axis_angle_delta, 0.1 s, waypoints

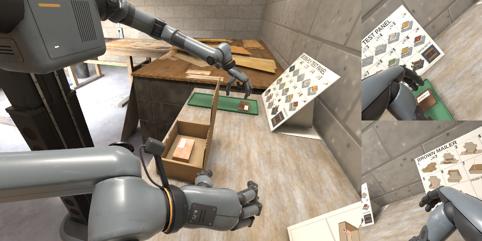R 605 -208 154, 20 86 -47, 97 -22 0, 70, tips 17 4 124, 28 90 125, 6 90 125, -16 90 121. L 633 404 95, 1 -1 -100, -99 11 -1, 73, tips 17 -2 124, 28 -92 125, 6 -91 125, -13 -40 67. Base. Camera 572 -460 454, -22 82 -53, 96 26 0

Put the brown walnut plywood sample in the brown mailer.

right position: 0.0 0.0 -0.1; rotation: 0.64 0.29 0.71 0.1; gripper: 7.0; thumb: 0.0 0.0 0.0; index: 0.0 0.0 0.0; middle: 0.0 0.0 0.0; ring: 0.0 0.0 0.0
left position: 4.6 4.5 -1.8; rotation: 0.53 -0.48 0.70 0.4; thumb: 0.0 0.0 0.0; index: 0.0 0.0 0.0; middle: 0.0 0.0 0.0; ring: 0.0 0.0 0.0
base: 0.0 0.0 0.0
